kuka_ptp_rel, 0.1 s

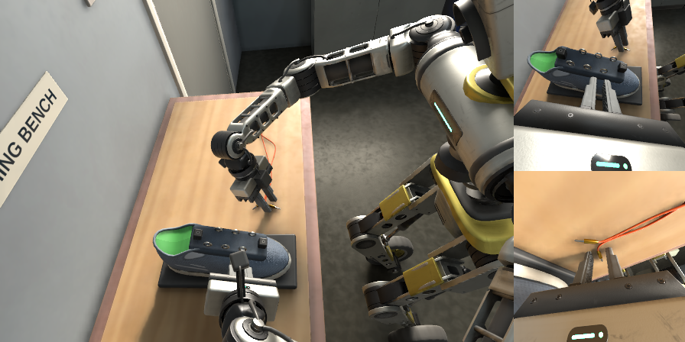R joints 69 17 -73 72 -90 97 83, 449 -39 29, -33 19 -93, -50 -87 0, 24. L joints 54 48 -40 88 -73 77 -77, 510 174 155, 13 -78 -61, -94 10 -33, 12. Torso joints 372. Base. Camera 412 414 740, 7 -62 -78, -99 5 -13

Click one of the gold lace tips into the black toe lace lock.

R: PTP_REL {A1 -0.08, A2 -0.06, A3 -0.06, A4 -0.18, A5 -0.06, A6 -0.10, A7 -0.13}
L: PTP_REL {A1 0.04, A2 -0.06, A3 -0.02, A4 -0.10, A5 -0.01, A6 0.03, A7 -0.02}
